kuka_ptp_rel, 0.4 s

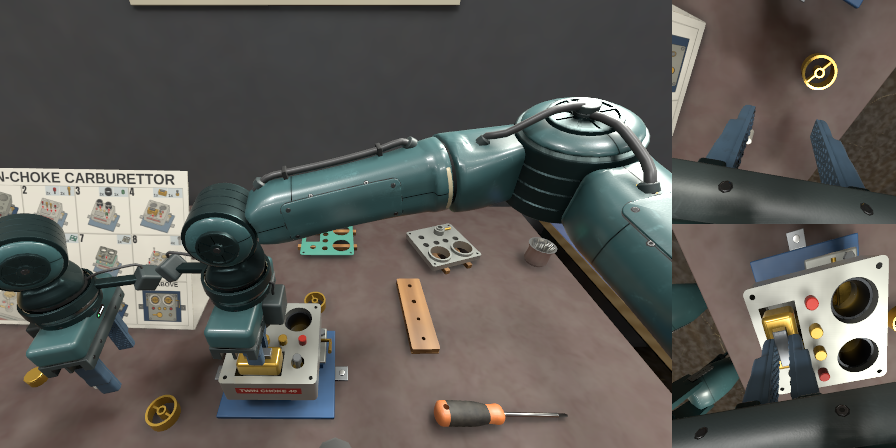R joints 101 -3 -100 95 100 -78 8, 339 104 140, 0 1 -100, 100 -2 0, 11. L joints 97 77 -105 128 86 -82 -26, 341 307 106, 0 0 -100, -97 -23 0, 54. Torso joints 376. Base. Head 0 37. Camera 116 0 518, 80 0 -60, 0 -100 0

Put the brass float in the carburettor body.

R: PTP_REL {A1 -1.03, A2 -0.24, A3 -0.90, A4 -0.07, A5 -1.09, A6 0.79, A7 0.23}
R: GRIP(7.6)
